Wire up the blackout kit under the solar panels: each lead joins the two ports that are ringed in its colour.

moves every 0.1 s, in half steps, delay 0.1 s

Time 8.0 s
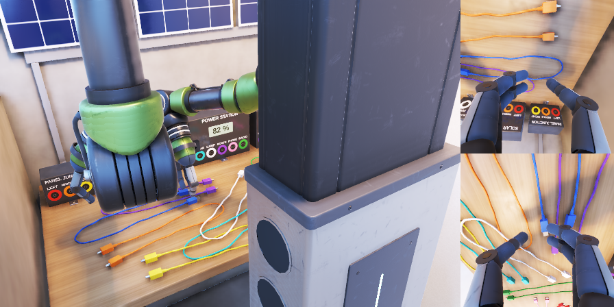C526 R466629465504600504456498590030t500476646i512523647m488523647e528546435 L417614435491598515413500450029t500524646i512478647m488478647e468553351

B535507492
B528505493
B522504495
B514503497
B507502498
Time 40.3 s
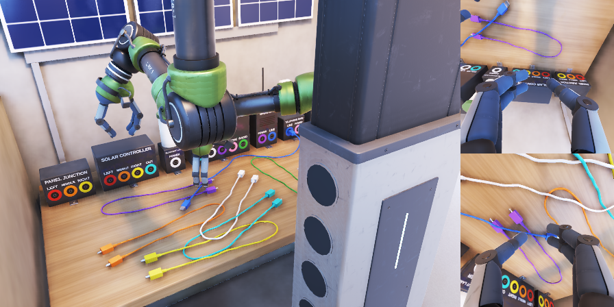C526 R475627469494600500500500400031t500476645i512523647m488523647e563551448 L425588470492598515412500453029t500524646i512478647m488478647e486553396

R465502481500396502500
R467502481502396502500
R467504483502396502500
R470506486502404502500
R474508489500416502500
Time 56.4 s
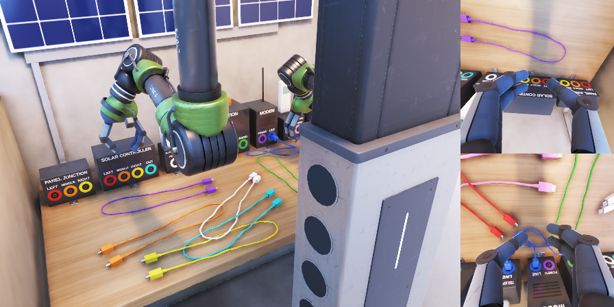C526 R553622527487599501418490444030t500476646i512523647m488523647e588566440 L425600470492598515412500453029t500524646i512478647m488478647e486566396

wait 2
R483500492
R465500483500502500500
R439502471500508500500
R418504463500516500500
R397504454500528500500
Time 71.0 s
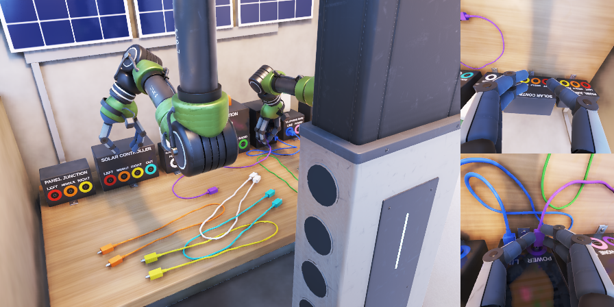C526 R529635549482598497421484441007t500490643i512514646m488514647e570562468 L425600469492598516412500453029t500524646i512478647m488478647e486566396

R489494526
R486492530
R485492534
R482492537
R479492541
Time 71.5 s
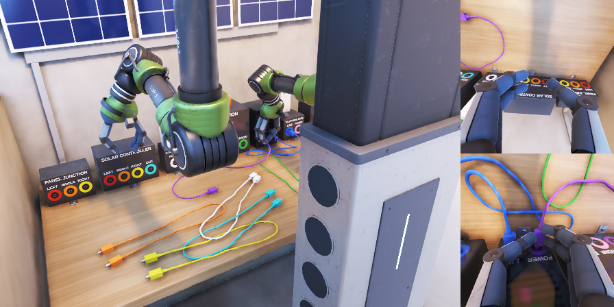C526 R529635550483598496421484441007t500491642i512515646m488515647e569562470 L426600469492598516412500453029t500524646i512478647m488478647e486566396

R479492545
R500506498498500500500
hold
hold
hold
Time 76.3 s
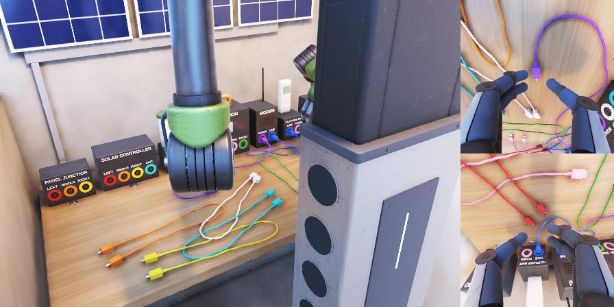C526 R570614536492599515412500453031t500476645i512523646m488523647e587565438 L480630480506600503457500590029t500524646i512478647m488478647e487564377

hold
hold
hold
R500498498
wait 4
L501510496500492500500
R500498498 L503520496500484500500
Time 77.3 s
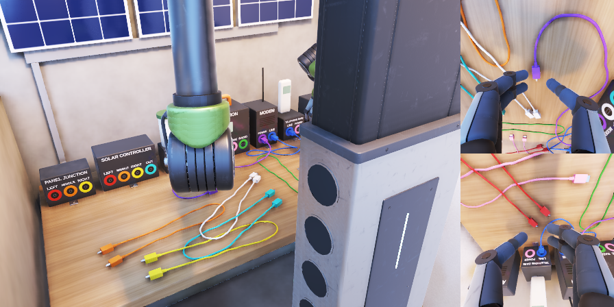C526 R572613535492599515412500453031t500476645i512523646m488523647e587565437 L480630480506600503457500590029t500524646i512478647m488478647e487564376

L505530495500476500500
L507532495502476500500
L505538495502482500500
L505542497t500495500i500504500m500504500
L502540498500496500500i500505500m500505500
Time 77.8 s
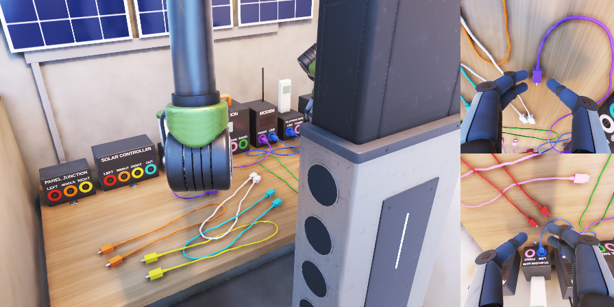C526 R572613535492599515412500453031t500476645i512523646m488523647e587565437 L481636479506600504446500584029t500524646i512478647m488478647e486564377

L500530498t500495500i500505500m500505500
L500518498t500495500i500505500m500505500
Lt500495500i500505500m500505500
L500504498t500495500i500505500m500505500
Lt500499500i500505500m500501500
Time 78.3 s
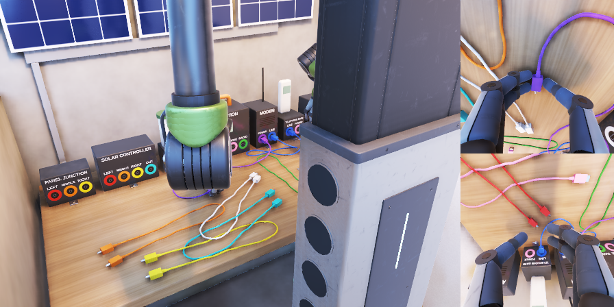C526 R572613535492599515412500453031t500476645i512523646m488523647e587565437 L481641479506600504444500583016t500516646i512484647m488484647e486564378

Lt500492497i500506498m500506498
L500500498t500475487i500518492m500519491
L500494498t500463475i500529484m500530484
L500484498t500461471i500533481m500534481
L500470498t500462473m500534481
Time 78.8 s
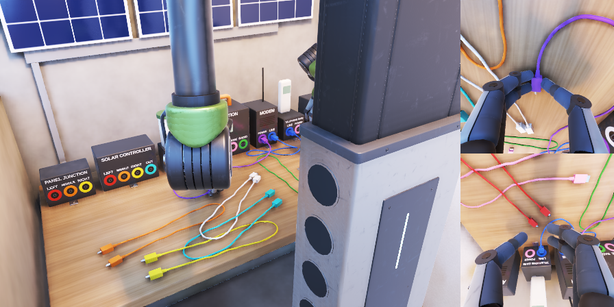C526 R572613535492599515412500453031t500476645i512523646m488523647e587565437 L481641479506600504444500583010t500513644i512485646m488485646e486564379

L500458498t500466477i500532482m500533482
R500498498 L500452498t500470482i500529485m500529485
L500456498t500474486i500525488m500526488
L500470498
hold
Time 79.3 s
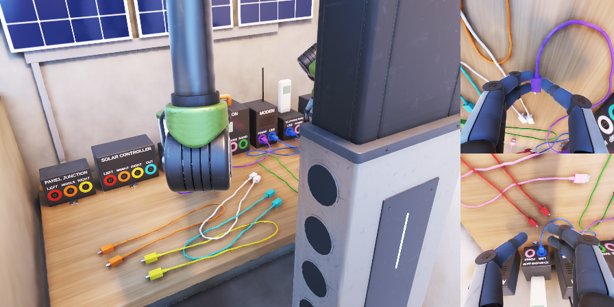C526 R572613535492599515412500453031t500476645i512523646m488523647e587565437 L481634479506600504444500583010t500512644i512485646m488485646e486564377

hold
hold
hold
L505490513500498500500
L512482531500494500500
L522474553500482500500
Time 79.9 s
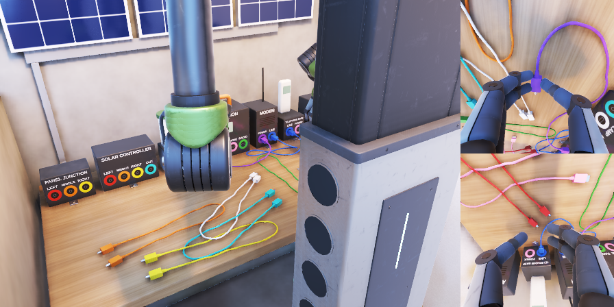C526 R572613535492599515412500453031t500476645i512523646m488523647e587565437 L481632479506600504444500583010t500512644i512485646m488485646e486564377

L528472571498468500500
L534476583498450498500
L537480589498436498500
L536488585499426496500
L533492578499422496500i500526487m500526487
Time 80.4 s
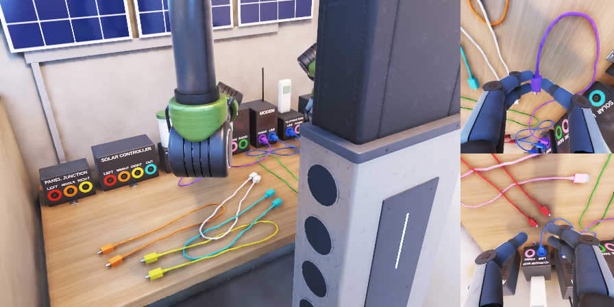C526 R572613535492599515412500453031t500476645i512523646m488523647e587565437 L486628493506600504426501567010t500512644i512485646m488485646e486566393

L529498567499420496500
L524502562500420498500
L523504558500420498500
L519506555501420496500
L518510553501420496500
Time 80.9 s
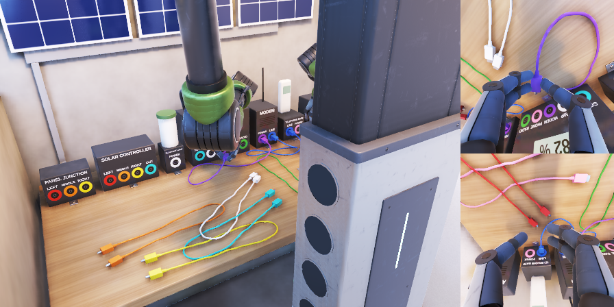C526 R572613535492599515412500453031t500476645i512523646m488523647e587565437 L492628507505600507402504519010t500512644i512485646m488485646e490564415

L514514552501422496500
L508518553501428496500t500472485i500528486m500527486
L502522551502438498500t500474486i500526487m500526487
L495524546502454498500t500471482i500529484m500529484
L490524537502470498500t500474486i500526487m500526487
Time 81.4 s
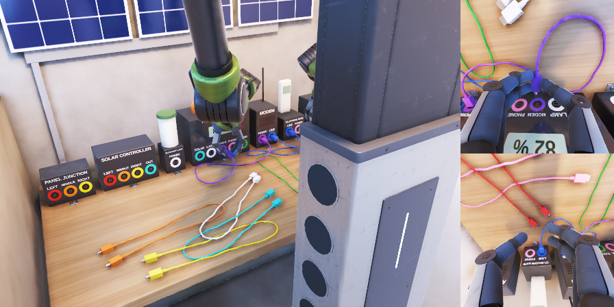C526 R572613535492599515412500453031t500476645i512523646m488523647e587565437 L495631519503599510406506468010t500512644i512485646m488485646e494557435

L491516525t500470483i500529484m500529485
Lt500474486i500526486m500526487
hold
L498498498500500500500
hold
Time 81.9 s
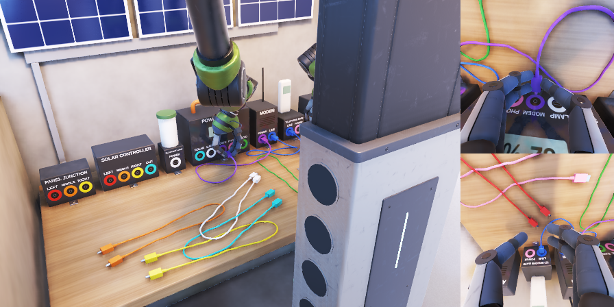C526 R572613535492599515412500453031t500476645i512523646m488523647e587565437 L494634524503599511411507456010t500513644i512485646m488486646e494552444

hold
L498498500
L497500505500502498500
L494500509501502496500
L492500511
L492498511501502496500
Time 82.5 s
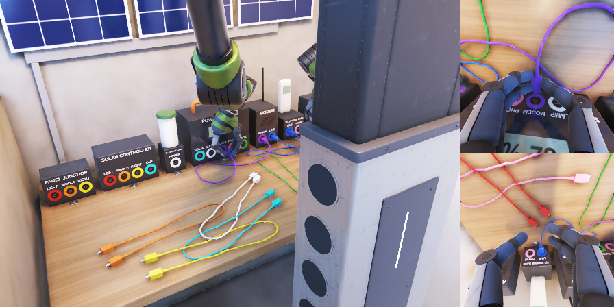C526 R572613535492599515412500453031t500476645i512523646m488523647e587565437 L493634525504599511410508456010t500513644i512485646m488486646e494552444

L491496513501502496500
L492498511
L492498511
L492498511
L493498513
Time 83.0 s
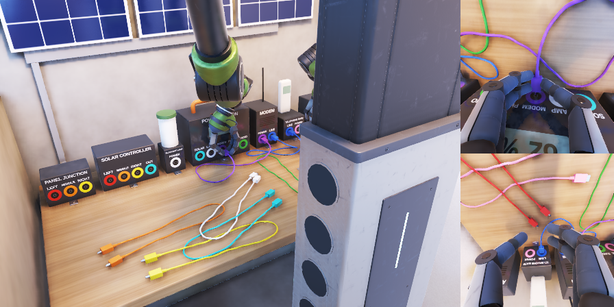C526 R572613535492599515412500453031t500476645i512523646m488523647e587565437 L491634528506599511410510457010t500513644i512485646m488486646e493550447

L493498513
L493498513
L491496514t500471484i500530484m500529485
L491496516t500468480i500533481m500532482
L488496520t500464476i500535478m500535479
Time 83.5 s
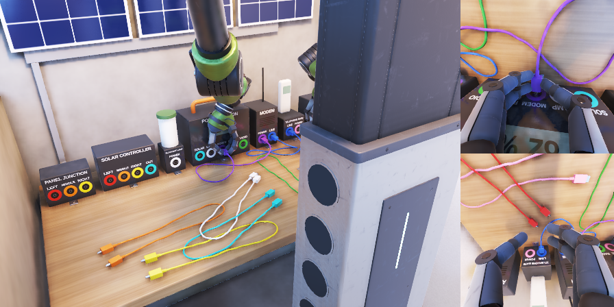C526 R572613535492599515412500453031t500476645i512523646m488523647e587565437 L491634529506599511410510457010t500513644i512485646m488486646e493548450

L487496522
L487496526t500463473i500533482m500533482
L484496527
L487496526
L484494529
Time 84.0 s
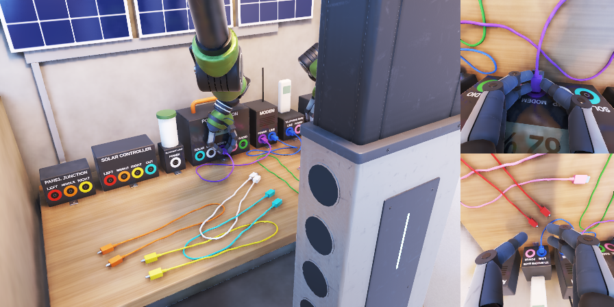C526 R572613535492598515412500453031t500476645i512523646m488523647e587565437 L490634531506599511410510457009t500512643i512485646m488485646e493546452

L481494533
L480494539
L497504504500500500500
hold
hold
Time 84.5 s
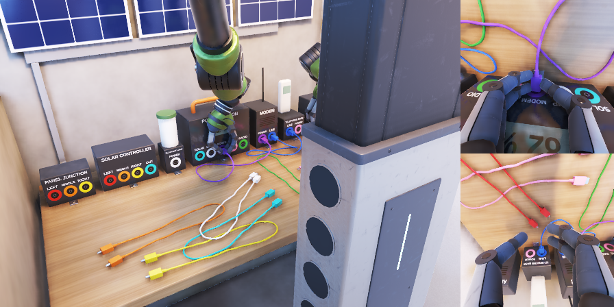C526 R572613534492598515412500453031t500476645i512523646m488523647e587565437 L490634530505599512410510458009t500512643i512485646m488485646e493546453

hold
hold
L494502507
L494502507
L498502502
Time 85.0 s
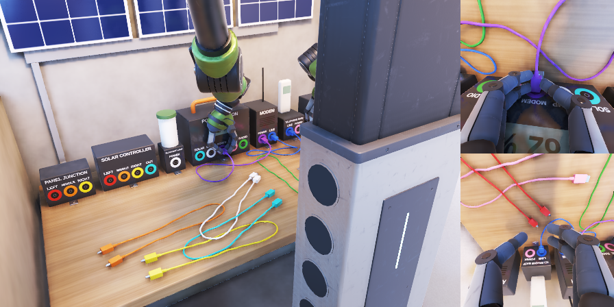C526 R572613535492599515412500453031t500476645i512523646m488523647e587565437 L490635530505599511410510458009t500511643i512485646m488485646e493547452

L501502494
L502502492
hold
hold
hold
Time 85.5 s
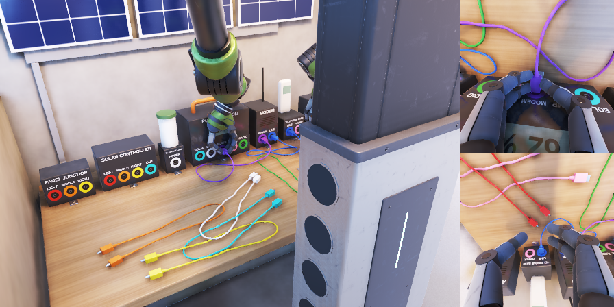C526 R572613536492599515412500453031t500476645i512523646m488523647e587565437 L490635530506599511410510458009t500511643i512485646m488485646e493548451

L501498496500500500500
hold
hold
hold
L500498498
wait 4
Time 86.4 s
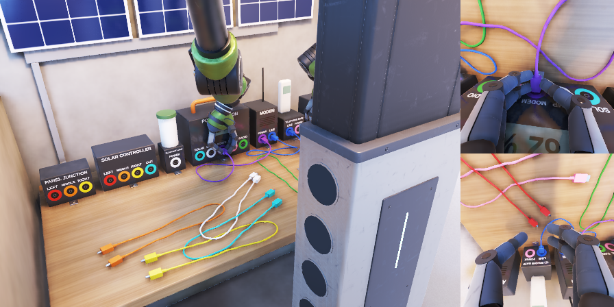C526 R572613535492599515412500453031t500476645i512523646m488523647e587565437 L490634530505599511410510458009t500511643i512485647m488485646e493548451

R484498491 L501500494t500478488i500520491m500520491
R465498481 L502502492498500500500t500498499i500502499m500502499
R441496470 Lt500501500i500499500m500499500
R423496460 Lt500502500i500498500m500498500
R413496456 L502502492t500503500i500497500m500497500
R411496455 L501498494t500499500i500499500m500500499
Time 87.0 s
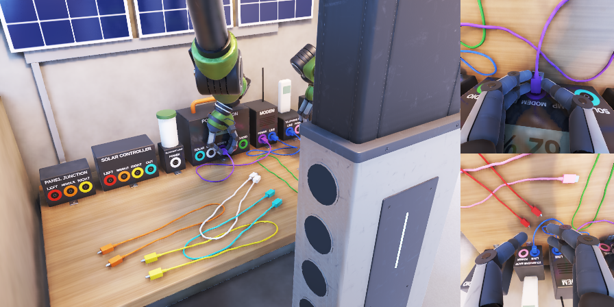C526 R564613532492599515412500453031t500476645i512523646m488523647e589565436 L490635530506599510410510458014t500514644i512483647m488483647e493548451

R424498462 L500482490500504500500t500506501i500495500m500495500
R439498471 L497466483500510500500t500507501
R461498480 L490456461500528502500t500508501
L476454436499548504500t500505501
L460464408499570506500
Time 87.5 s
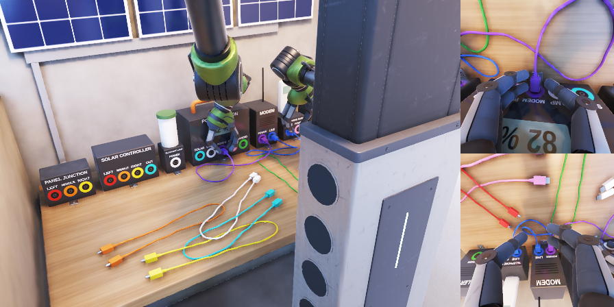C526 R550613525492599515412500453031t500476645i512523646m488523647e590565439 L490631527506599510408509462026t500521645i512478647m488478647e493551446

L446476387498582508500
L436488375500586508500
L431494369500584508500
L431498369500576508500
L431502369501568506500
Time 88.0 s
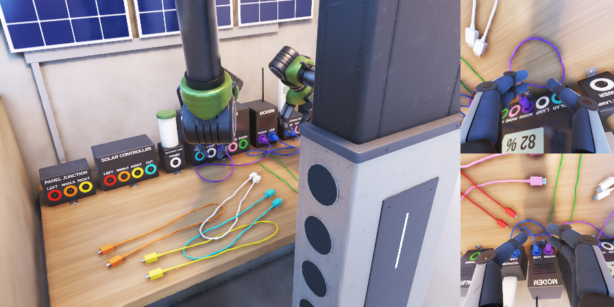C526 R549612524492599515412500453031t500476645i512523646m488523647e590565439 L480627507506600506401505513029t500523645i512477647m488478647e488564415

L433506370503558507500t500501500
L434510372503548505500
L441512382503536505500
L447514397502526502500
L460514418
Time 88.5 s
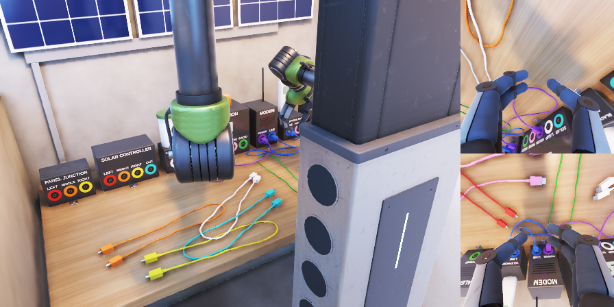C526 R549612524492599515412500453031t500476645i512523646m488523647e590565439 L467628481505600505414502551030t500524645i512477647m488478647e487565384

L470512439500508500500
L483508462
L492504480
hold
hold
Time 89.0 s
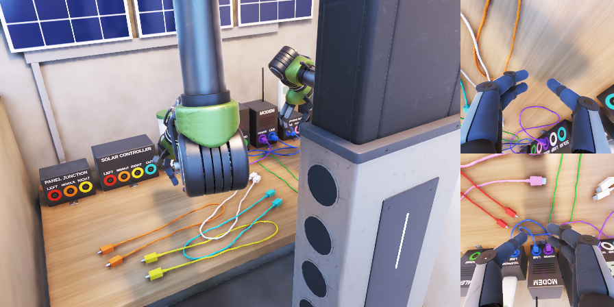C526 R549612525492599515412500453031t500476645i512523646m488523647e590565439 L461630470505600505418501557030t500524645i512477647m488478647e491563373

hold
B500497500
B500488500
B500475500
L506498501500500502500 B500462500
B500452500
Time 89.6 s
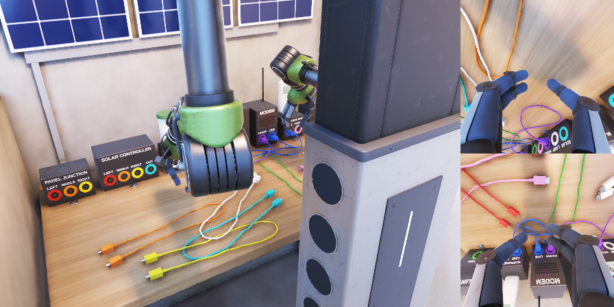C526 R552612526493599515412501453031t500476645i512523646m488523647e594565442 L463631471505600505418502557030t500524645i512477647m488478647e496563376

B500444500
B500438500
B500436500
B500438500
B500443499
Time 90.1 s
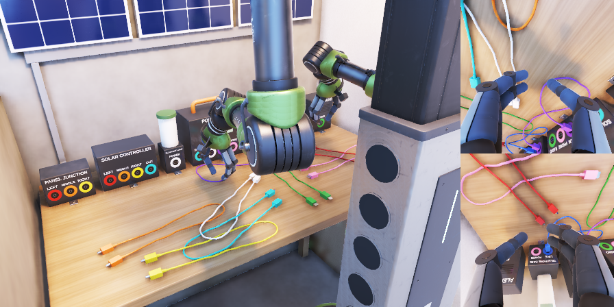C526 R579612541492599515412500453031t500476645i512523646m488523647e620565455 L490630486504600505418501557030t500524645i512477647m488478647e521563389

B500449499
B500458500
B500470500
B500483500
hold
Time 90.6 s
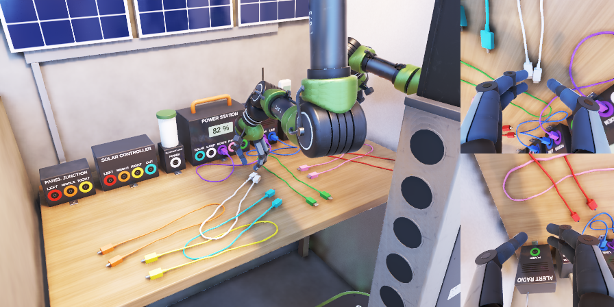C526 R602613552492599515412500453031t500476645i512523646m488523647e642565467 L513630498504600505418501557030t500524645i512477647m488478647e543563401

hold
hold
hold
hold
hold
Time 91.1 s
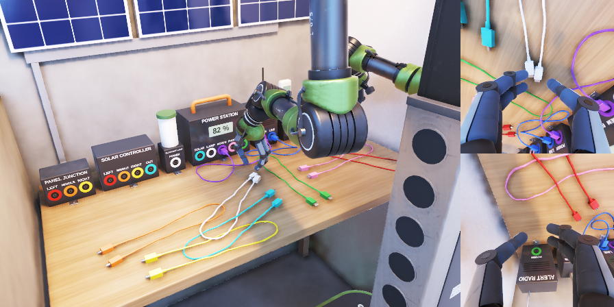C526 R602612552492599515412500453031t500476645i512523646m488523647e643565467 L513630497505600505418501557030t500524645i512477647m488478647e544563401

hold
hold
hold
L485506485t500498500i500502500m500501500
L473512472502502500500t500494499i500505499m500505499
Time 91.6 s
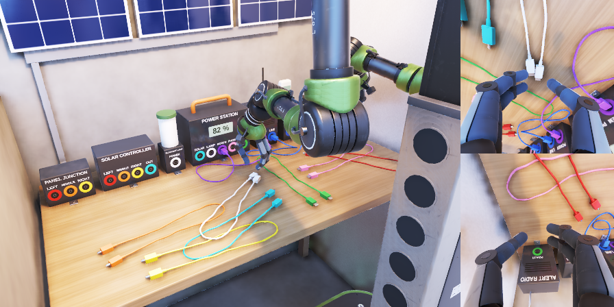C526 R602612553492599515411500453031t500476645i512523646m488523647e643565468 L514630498504600505418501557030t500524645i512477647m488478647e544563402

L463518462502504500500t500498500i500501500m500501500
L460520457t500492498i500507498m500508498
L458520457502506500500t500501500i500499500m500499500
L459522459
L470530469t500504501
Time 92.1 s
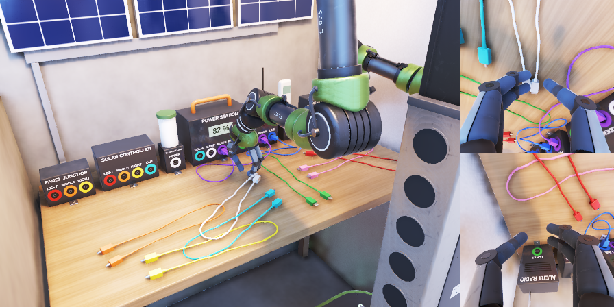C526 R602612553492599515412500453031t500476645i512523646m488523647e643565467 L507634491505600505419501559018t500518644i512482646m488483646e549562399

L483538482
L495538493
L500530498t500505500i500495500m500495500
L506518499
L510508500i500495500
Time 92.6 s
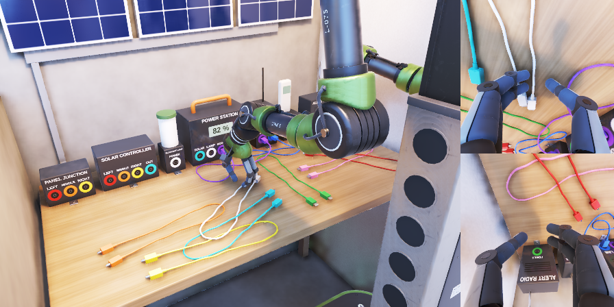C526 R602612553492599515411500453031t500476645i512523646m488523647e643565467 L503640488505600506420500560027t500523645i512479646m488479646e551562399

L514502501t500503500i500496500m500497500
L516500499
L518500500
L518498502t500497500i500503500m500504500
L513498507t500496500
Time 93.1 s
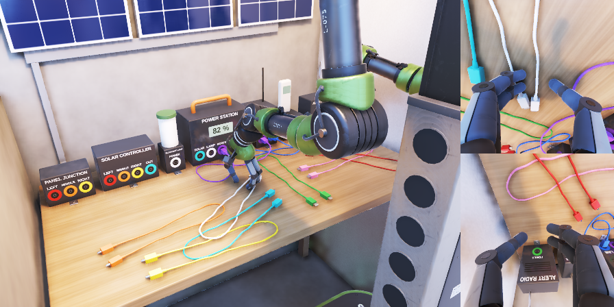C526 R602612553492599515412500453031t500476645i512523646m488523647e643565467 L505641488505600506420500560037t500528645i512474646m488474646e551562398

L510498512i500504500
L507500516t500496499m500503499
L507500518t500485495i500511497m500511497
L510500520t500496499i500503499m500503499
L516498524t500486495i500512497m500512497
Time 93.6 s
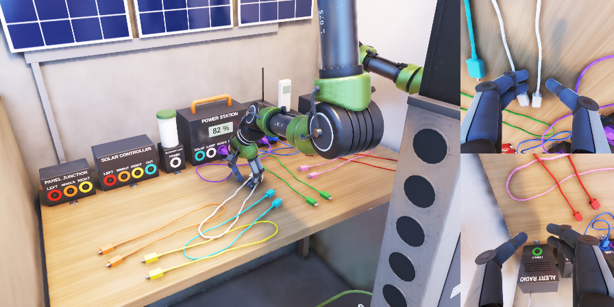C526 R602612553492599515411500453031t500476645i512523646m488523647e643565467 L507641490505600506420500560023t500520644i512479646m488480645e549562399

L521498527t500507503i500496502m500495502
L523498527
L523500529
L521500527
L516500520
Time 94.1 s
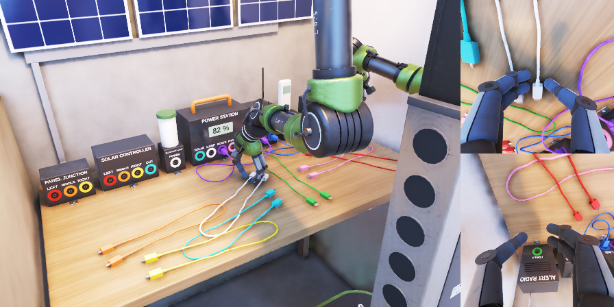C526 R602612553492599515411500453031t500476645i512523646m488523647e643565467 L511641496504600506420500560023t500521645i512480646m488480646e546563402

hold
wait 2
Li500499500
hold
L502494500500496500500t500498500i500502500m500502500
L502486502500490502500t500490497i500508498m500508498
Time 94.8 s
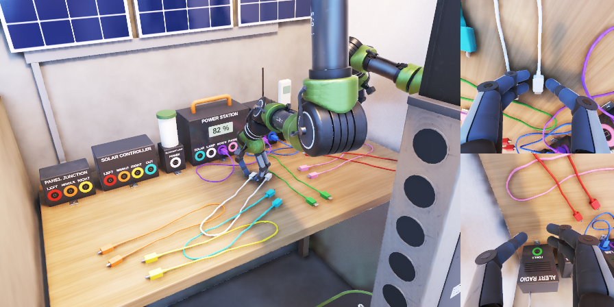C526 R602612553492599515411500453031t500476645i512523646m488523647e643565467 L513641498505600506420500560026t500522645i512479646m488479646e544564404

L502486502500486502500t500481492i500515495m500515495
L502498500t500501501i500499501m500499501
L502508498t500506503i500496502m500498502
L502512498t500504502i500498501m500498501
L500514498t500499500i500503499m500503499
